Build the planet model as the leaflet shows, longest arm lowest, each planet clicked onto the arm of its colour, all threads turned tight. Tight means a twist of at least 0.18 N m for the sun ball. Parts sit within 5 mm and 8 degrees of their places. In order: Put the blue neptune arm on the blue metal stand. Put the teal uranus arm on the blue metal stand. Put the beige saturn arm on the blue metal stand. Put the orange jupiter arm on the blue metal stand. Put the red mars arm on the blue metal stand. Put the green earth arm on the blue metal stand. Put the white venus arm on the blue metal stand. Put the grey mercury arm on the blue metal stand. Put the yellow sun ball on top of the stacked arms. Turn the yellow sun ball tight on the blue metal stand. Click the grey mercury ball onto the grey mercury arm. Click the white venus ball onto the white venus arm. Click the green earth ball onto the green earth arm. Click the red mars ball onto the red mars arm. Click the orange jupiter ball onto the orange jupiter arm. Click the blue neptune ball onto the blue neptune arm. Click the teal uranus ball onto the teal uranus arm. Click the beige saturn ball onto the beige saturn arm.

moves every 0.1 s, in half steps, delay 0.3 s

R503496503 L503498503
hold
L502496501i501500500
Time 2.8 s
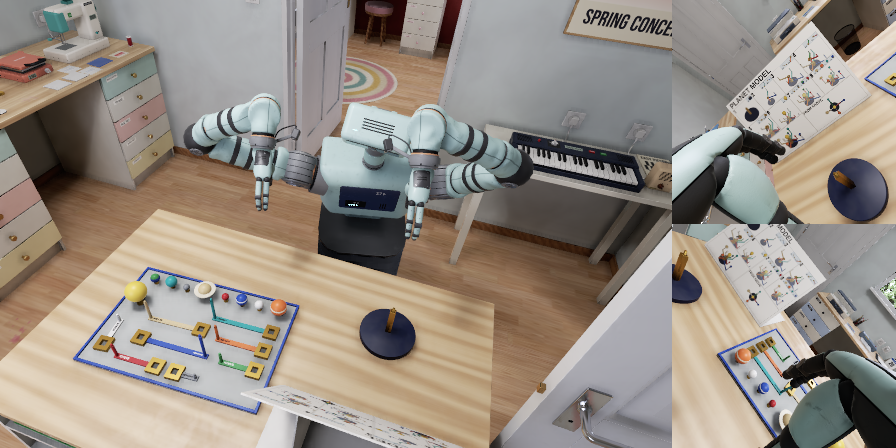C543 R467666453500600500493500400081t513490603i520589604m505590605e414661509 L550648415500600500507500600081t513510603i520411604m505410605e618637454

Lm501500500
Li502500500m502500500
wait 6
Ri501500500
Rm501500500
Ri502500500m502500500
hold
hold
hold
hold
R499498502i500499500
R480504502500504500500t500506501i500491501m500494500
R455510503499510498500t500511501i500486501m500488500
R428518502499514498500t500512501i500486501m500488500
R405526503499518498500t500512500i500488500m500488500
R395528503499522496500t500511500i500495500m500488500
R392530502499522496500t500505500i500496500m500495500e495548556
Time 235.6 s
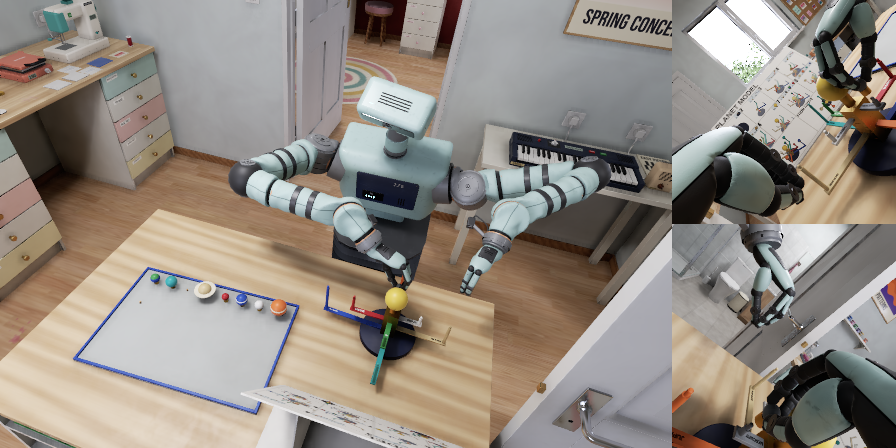C543 R549689403526594478574466442007t513530604i521550605m505550605e455657459 L589687399480594472553534577000t513465604i520458605m505459605e675645464

R500504509498502505500i498492497
R502504508
R500502504
R501502502501500502500
R500500500
R500500500
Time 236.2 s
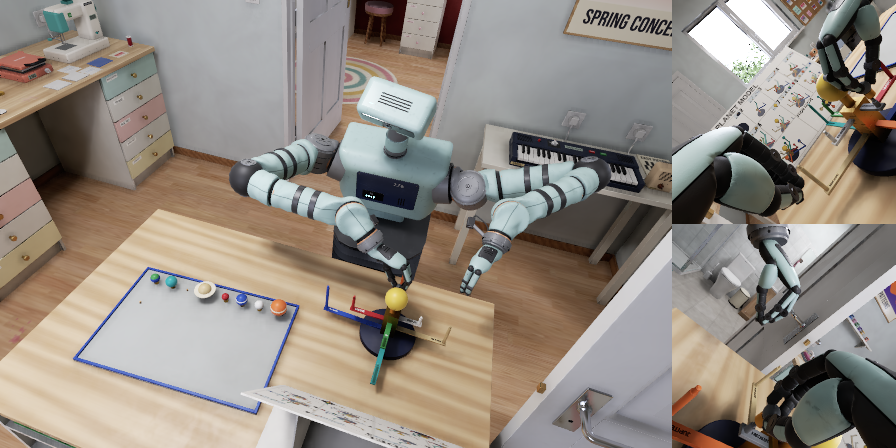C543 R550691404524594477574467441007t513530604i521550605m505550605e455657459 L589687399480594472553534577000t513465604i520458605m505459605e675645464

R500500500
R498500501
R497500504
R497500504
hold
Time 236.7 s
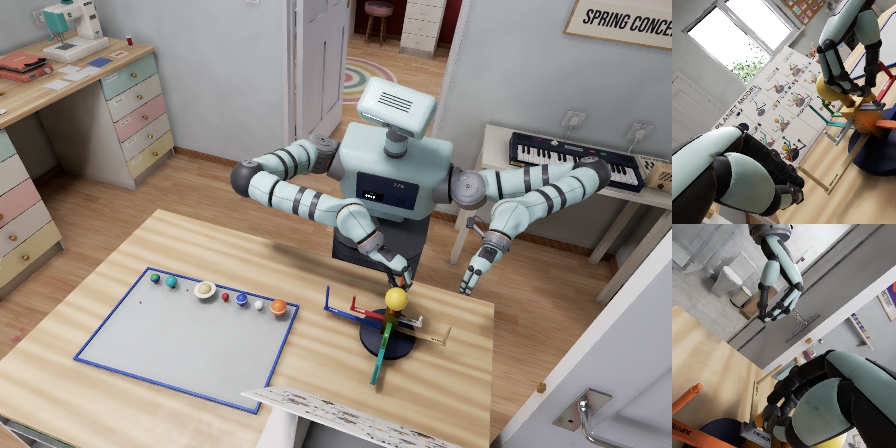C543 R550692403523595478574468441007t513530604i521550605m505550605e456657458 L589687399480594472553534577000t513465604i520458605m505459605e675645464

R499498503
hold
hold
R497502506492500493500t503519492i497489496m500492496
R493506508486500487500t505527487i496484494m500488494
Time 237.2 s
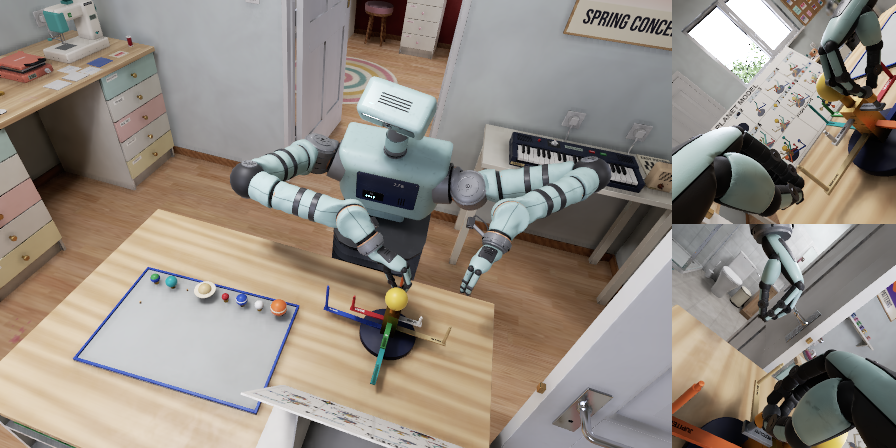C543 R550692403523595478574468441007t513530604i521550605m505550605e456657458 L589687399480594472553534577000t513465604i520458605m505459605e675645464

R493506508t505528486i497484493
R496508505i497483493m499487493
R497510504500500500500t504524487i497481492m499485492
R499514503t504522489m499485492
R498518501t505521490i497482492
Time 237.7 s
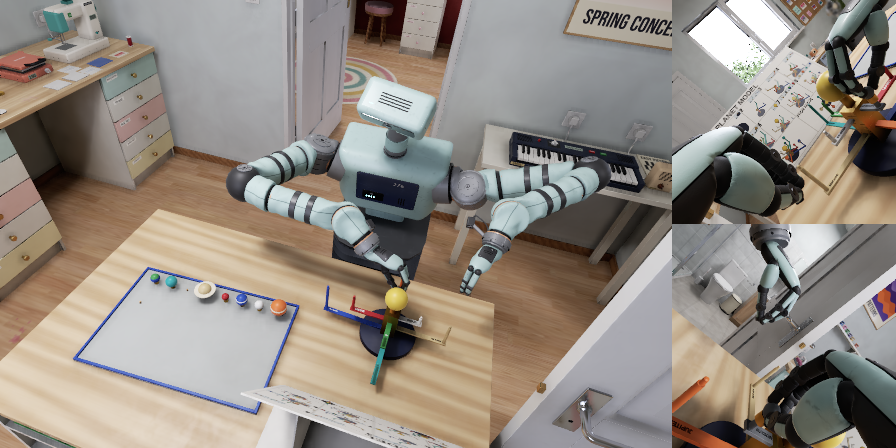C543 R549693404528592472572460444005t513533603i521551605m506551605e453662460 L589687399480594472553534577000t513465604i520458605m505459605e675645464

R497520502t504519490
Rt503520490i496485494m499486493
R498518501
Rt504522488i497483493m499485492
Rt504522488i497482493m500484492
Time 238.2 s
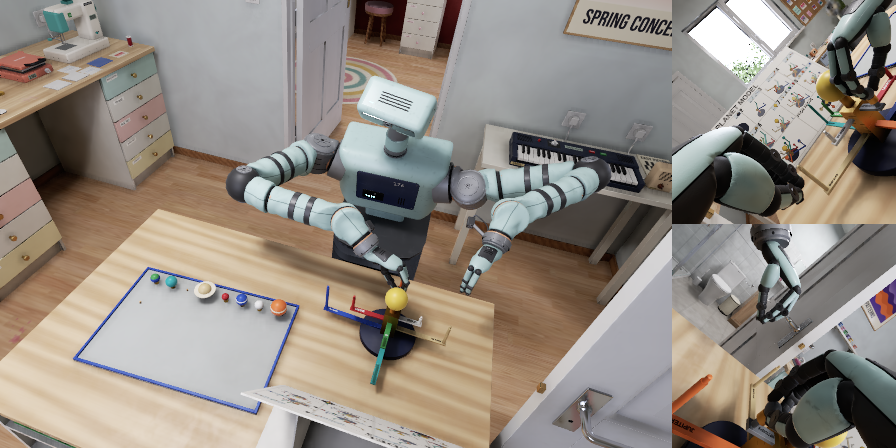C543 R549694404529591471572459444005t512535602i520552606m505552606e452663460 L589687399480594472553535577000t513465604i520458605m505459605e675646463

Rt504520490i497483494m501485493
R499508498t503516493i497484495m502489495
R500502500t503513495i498486496m501490496
R503496501t502511496i498486496m500491496
R504492503t501510496i497488496m500492496
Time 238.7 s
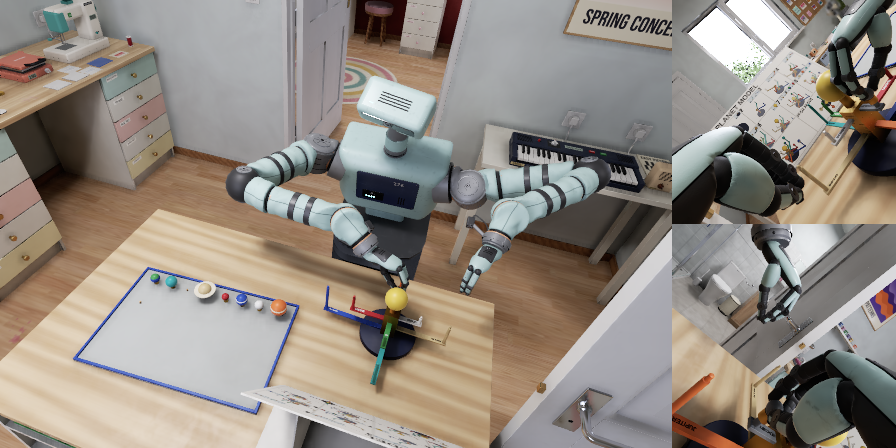C543 R549694404529591471572459444004t513536602i520554606m504551605e452663460 L589687399480594472553534577000t513465604i520458605m505459605e675646463

R502492503t501510496i497490497m500494497
R502492503t500508497i498493498m500496498
Rt501510496
Rt501512495
Rt501513495i498493498m501495498
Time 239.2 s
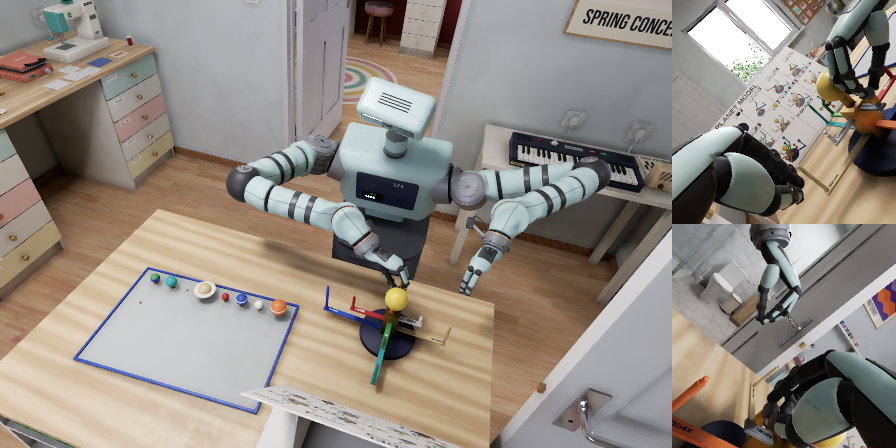C543 R549693404528592472572460443005t513533603i521552606m504549605e453662460 L589687398480594472553534577000t513465604i520458605m505459605e675645464

hold
Rt501509497i499495499m500496499
Rt500503499i500498499m500499499
Rt500499500i500501500m499501500
Rt500499500m500502500
Rt500498500i500502500m500503500
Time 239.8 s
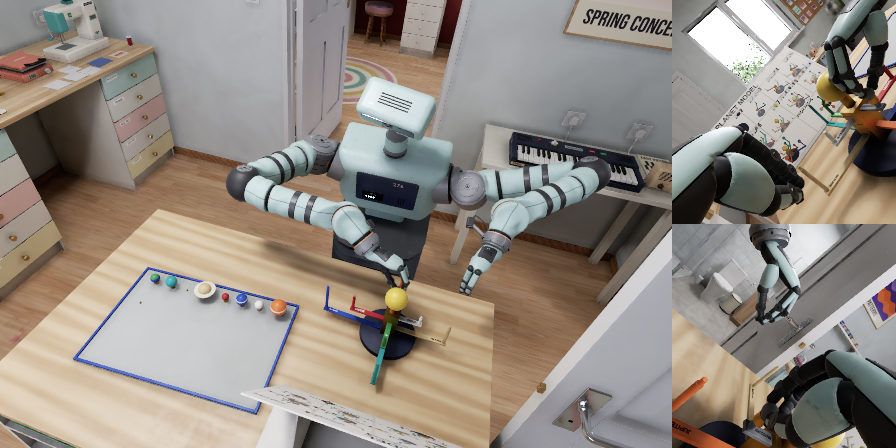C543 R549693403528592472572460443005t513533603i521551606m505549605e453661459 L589687398480594472553534577000t513465604i520458605m505459605e675645464

Rt500498500i500503500m500503500
Rt501494500i500506500m500506500
Rt501486501i500510500m500511500
hold
Ri499505500m501507500
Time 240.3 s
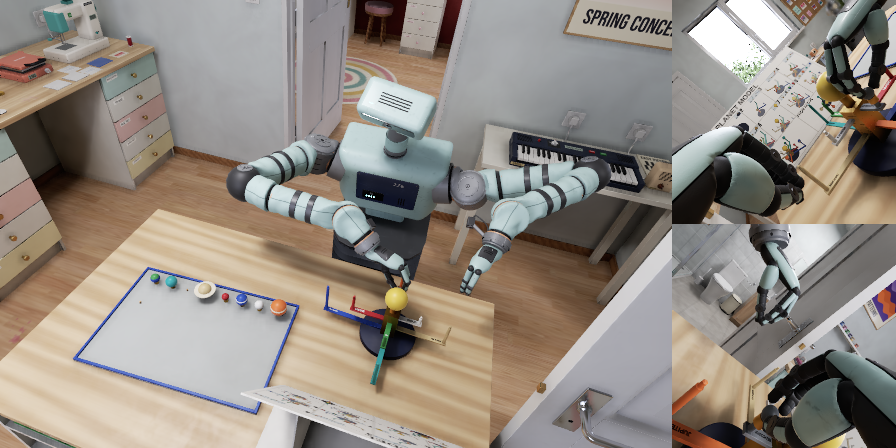C543 R550692404528592472572460443011t512529604i521554606m504552605e453661459 L589687399480594472553535577000t513465604i520458605m505459605e675645464

hold
hold
hold
hold
hold
hold
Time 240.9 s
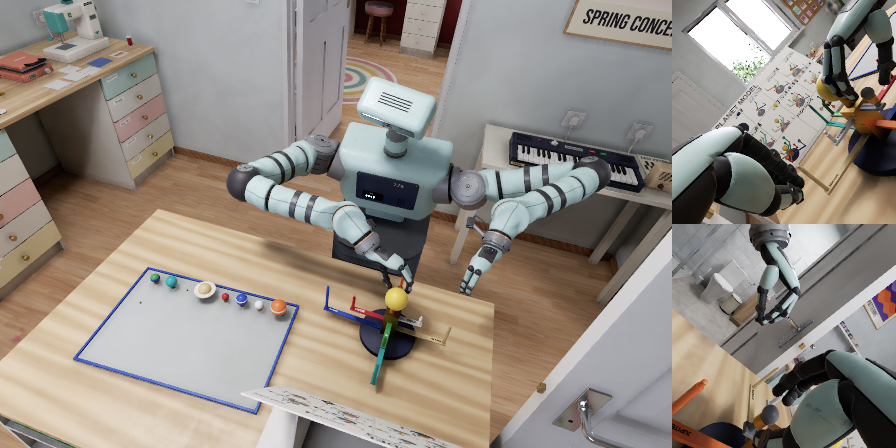C543 R550693404528592472572460443034t513516605i520563606m505563605e453661459 L589687399480594472553534577000t513465604i520458605m505459605e675645464

hold
R499494503
R499490503
R499482503
R498474505
R498468505
R498464505e503476505
R489464509500504500500e495474512
R475472516500508500500e482478521
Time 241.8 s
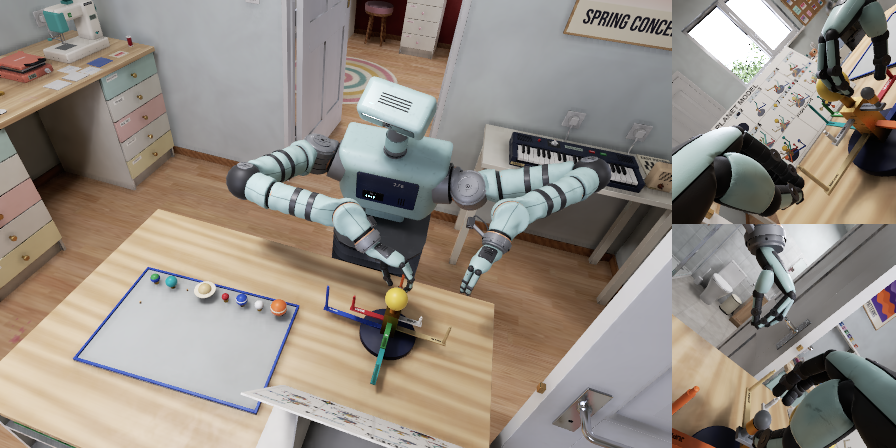C543 R550689404528592472572460443034t513516605i520563606m505563605e453659460 L589687399480594472553534577000t513465604i520458605m505459605e675645464

R447492532502516499500
R420510545503524501500
R407522550503530501500
R403528552503530501500
R400532547503532501500
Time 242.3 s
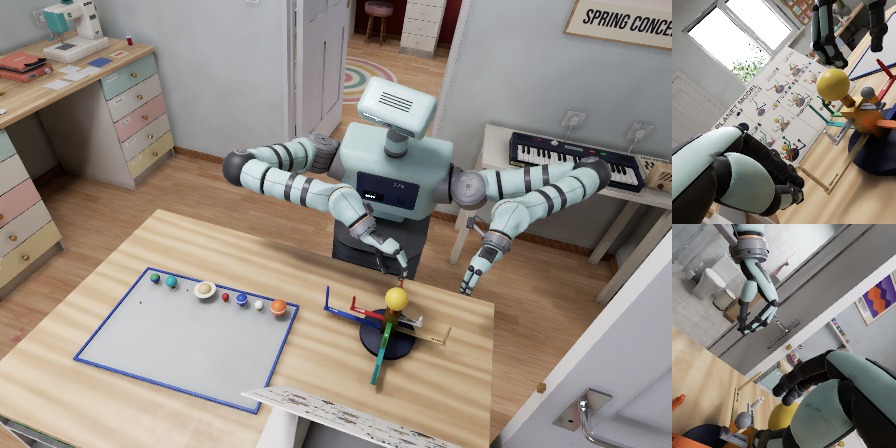C543 R543683407526592470568460438034t513516605i520563606m505563605e448653466 L589687398480594472553535577000t513465604i520458605m505459605e675645464

R397534537503534501500
R395536525505534502500
R391536511505534502500
R392534496504534500500
R393534485504534500500
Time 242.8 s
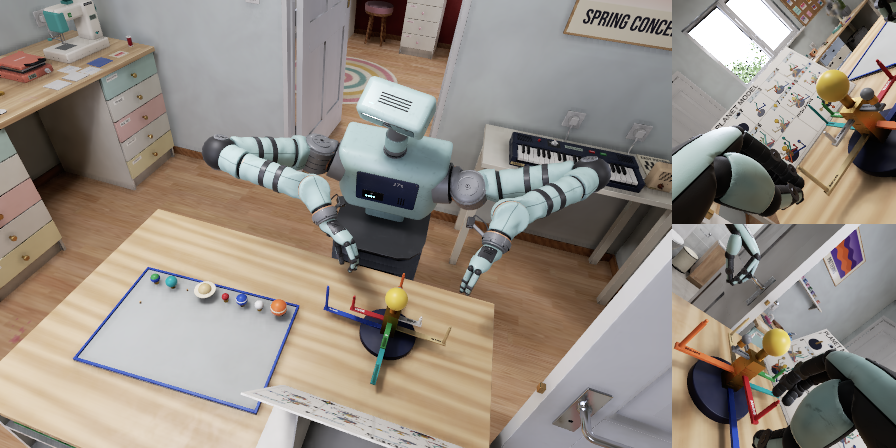C543 R516691419517592465547461421034t513516605i520563606m505563605e432656487 L589687399480594472553535577000t513465604i520458605m505459605e675645464

R395534472503532501500
R399532463503532501500
R402530461503532501500e498506505
R410526463503528501500
R431518472500522500500
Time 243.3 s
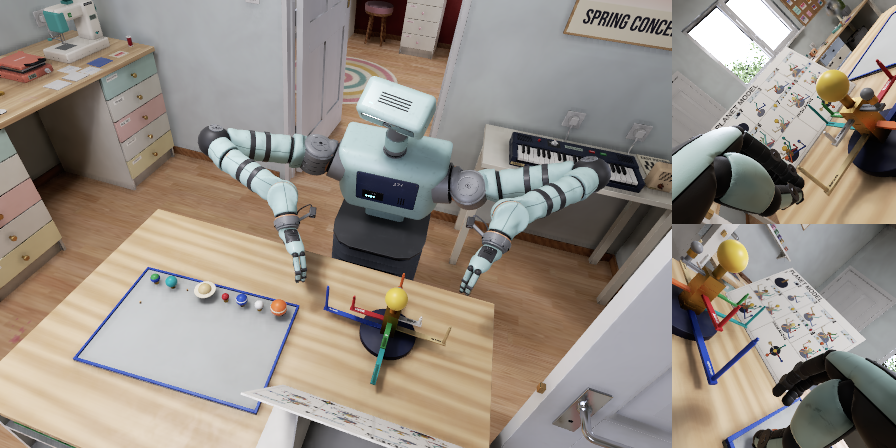C543 R487701417507593465520464409034t513516605i520563606m505563605e425660505 L589687399480594472553535577000t513465604i520458605m505459605e675645464

R455512482500516500500
R479504491
R495500498
hold
hold
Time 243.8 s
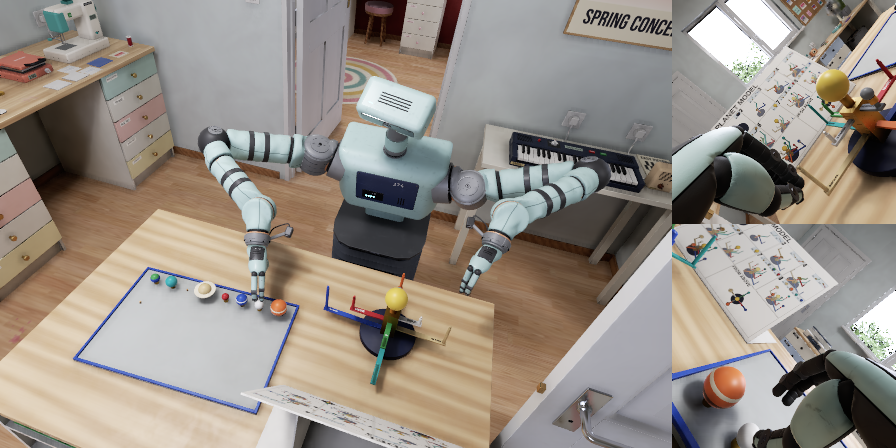C543 R465708408500594466498466406034t513516605i520563606m505563605e425662506 L588687399480594472553534577000t513465604i520458605m505459605e675645464

hold
hold
hold
R504496503
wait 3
R499510503
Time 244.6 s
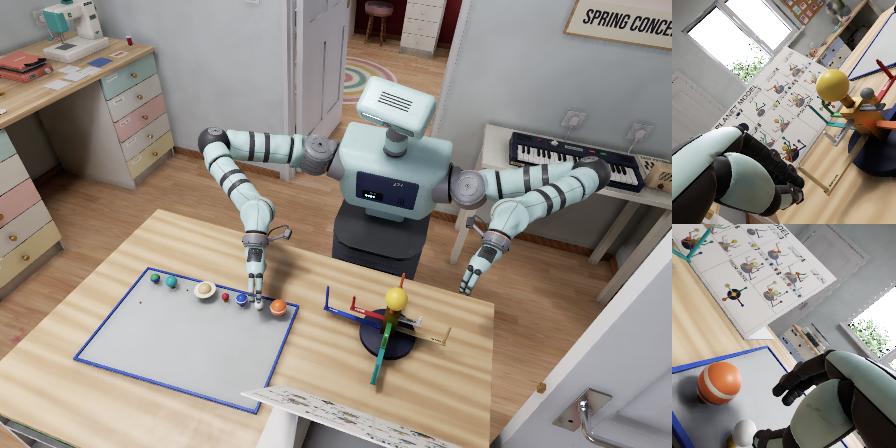C543 R465708407499594466497466406034t513516605i520563606m505563605e425662506 L589687399480594472553534577000t513465604i520458605m505459605e675645464

R501524502
R501528502
R499524503
R502520503
R502518503
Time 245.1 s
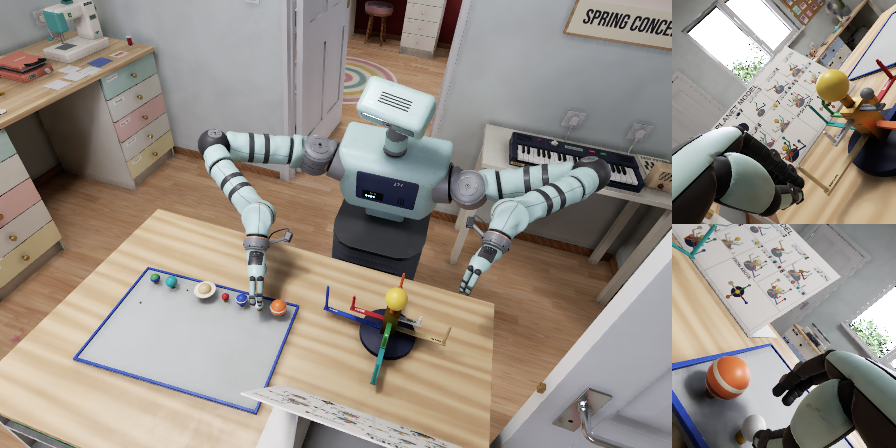C543 R465712407499594466498466406034t513516605i520563606m505563605e424663505 L589687399480594472553534577000t513465604i520458605m505459605e675645464

hold
R501500502
R501498502
L501498502
Rt500504500i500495500m500497500
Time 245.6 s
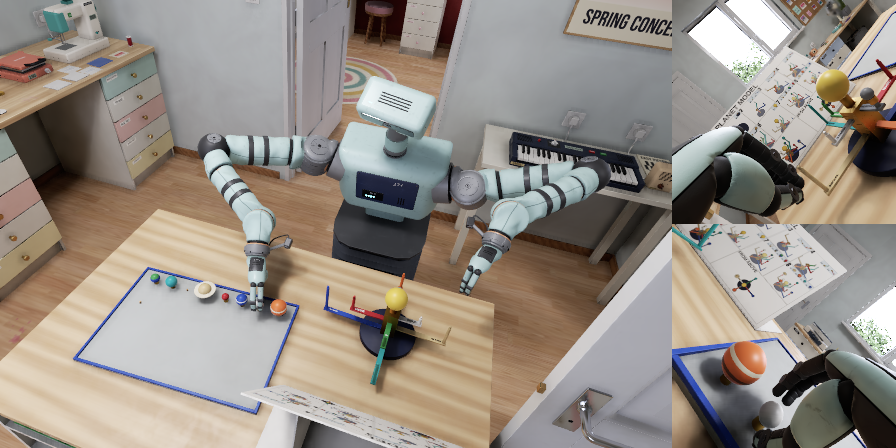C543 R465717408499594466497466406034t513516605i520563606m505563605e424666504 L589687399480594472553534577000t513465604i520458605m505459605e675645464

Rt500509500i500490500m500491500
Rt500513500i500488500m500488500
Ri500493499m500489500
Rt500504500i500495499m500494500
Rt500503499i500496499m500499499
Rt501509497i499494499m500497498
Rt501514495i499492498m500495497
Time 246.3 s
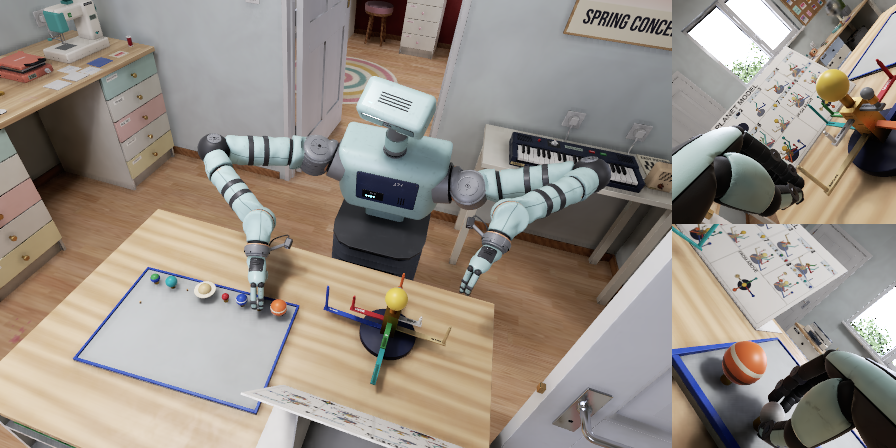C543 R465717408499594466497466406016t513524605i520553606m505554606e424666504 L589687399480594472553534577000t513465604i520458605m505459605e675646464

Rt501514495m500494497
Rt501515495i498490497m500492497
hold
Rt502514496
hold
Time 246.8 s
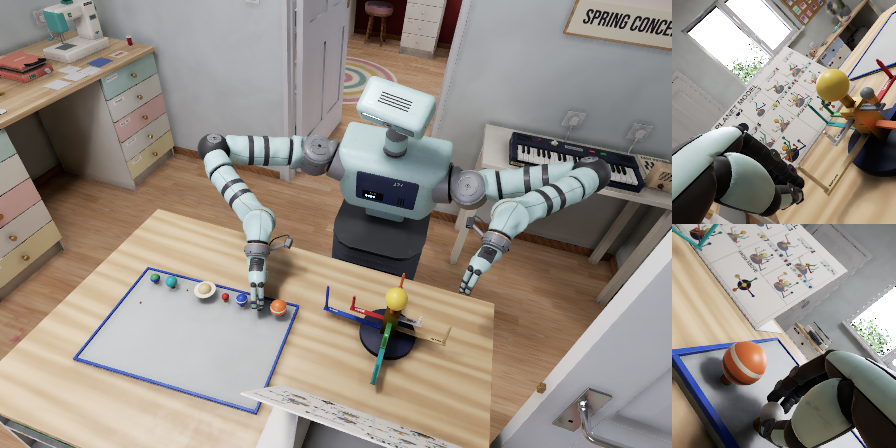C543 R465717408499594466497466406014t513526604i521552606m506553605e424666504 L589687399480594472553534577000t513465604i520458605m505459605e675646463

R499494503
R499472503
R503446501
R515424498
R529412495
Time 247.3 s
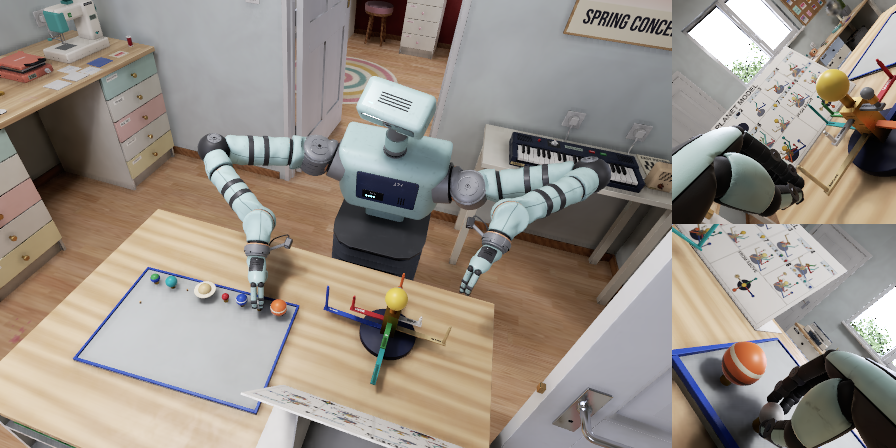C543 R465717408499594466497466406014t513525604i520551606m506552605e424666504 L589687399480594472553534577000t513465604i520458605m505459605e675646463

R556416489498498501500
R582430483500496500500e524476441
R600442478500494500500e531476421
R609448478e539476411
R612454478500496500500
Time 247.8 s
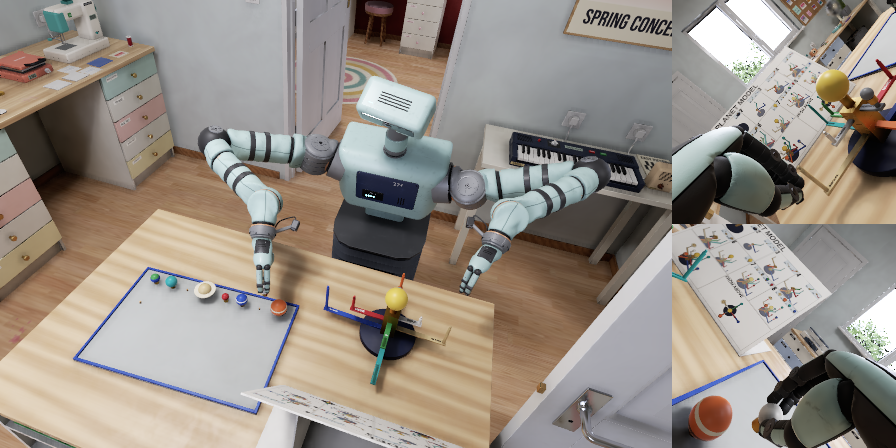C543 R472698406499594466498466406013t513526604i520551606m506552605e426659501 L589687399480594472553534577000t513465604i520458605m505459605e675646464

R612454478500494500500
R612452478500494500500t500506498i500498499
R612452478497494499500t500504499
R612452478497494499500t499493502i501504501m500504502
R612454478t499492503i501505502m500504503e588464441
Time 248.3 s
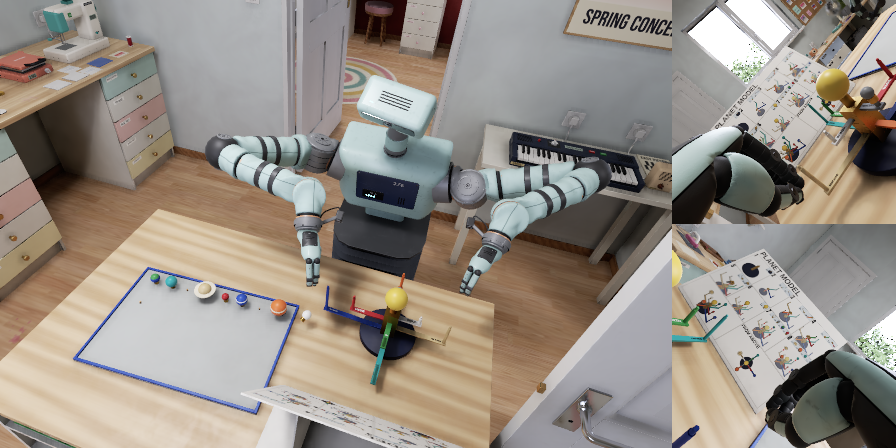C543 R501684399501594466502466406000t514536602i519544604m506546603e438652478 L589688398480594472553534577000t513465604i520458605m505459605e675645463

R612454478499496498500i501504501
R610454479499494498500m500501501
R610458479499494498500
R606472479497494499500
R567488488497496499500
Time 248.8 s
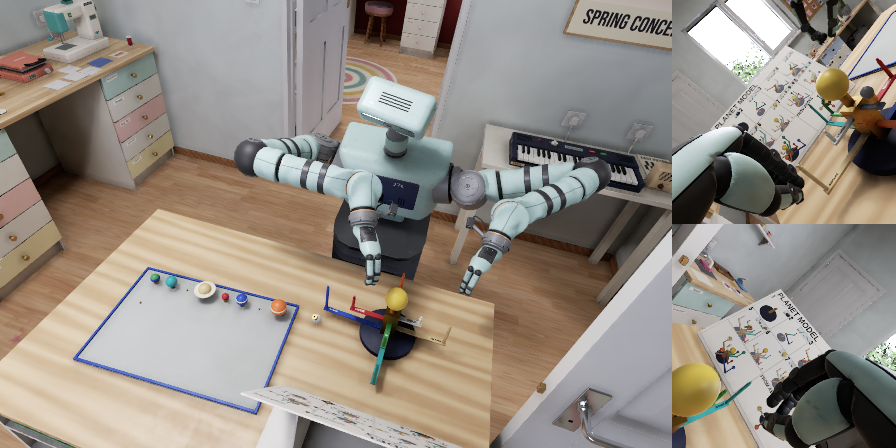C543 R533672393502594467506467406006t513530604i520549605m506549605e462643460 L589688398480594472553534577000t513465604i520458605m505459605e675646464

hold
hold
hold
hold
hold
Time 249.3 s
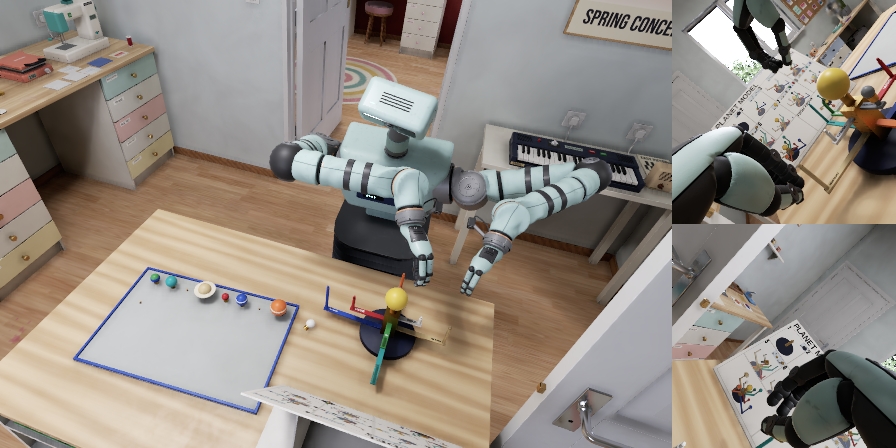C543 R554667388503594467510467406008t513529604i520549605m505549605e481640454 L589688398480594472553534577000t513465604i520458605m505459605e675646463

R476508507504494503500t500497500i500503500m500504500
R449522511508486507500t500491500i500509500m500509500
R421534515511480512500t500487500i500513500m500513500
R401546519514474517500
R393550522515470519500
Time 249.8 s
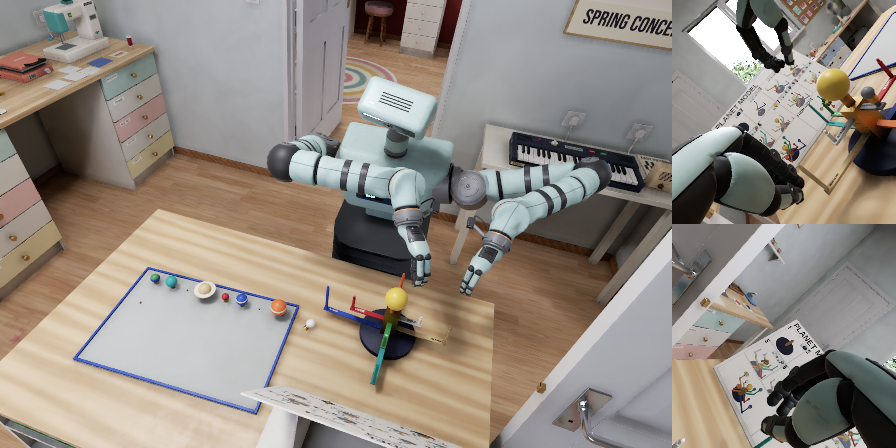C543 R552668388503595467512467406009t513528604i520550605m506550605e478640454 L589687398480594472553535577000t513465604i520458605m505459605e675645464

R393552522516470521500
R393552521515470522500t500499500
R394556521513470523500
R403562520512472521500
R416570518510474517500
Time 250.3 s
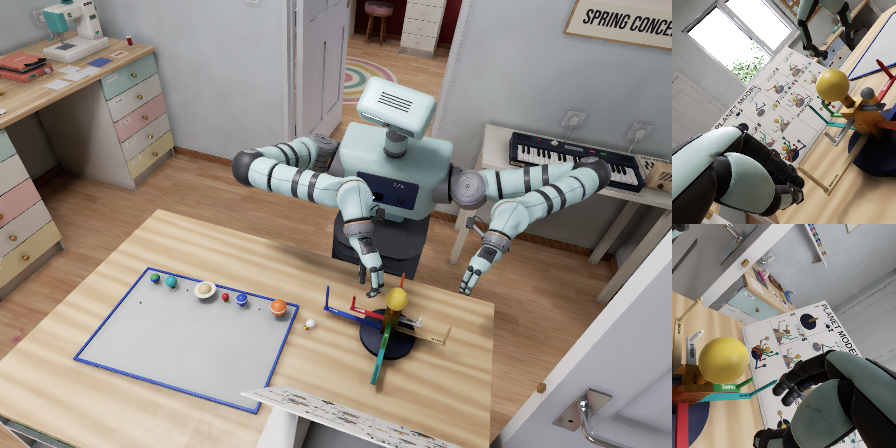C543 R526681393495598479539483409034t512516604i520563605m506563605e455651461 L589687398480594472553535577000t513465604i520458605m505459605e675645464

R442580512505482513500
R467586507502492508500
R487572505502496503500
R497552504
R499526503
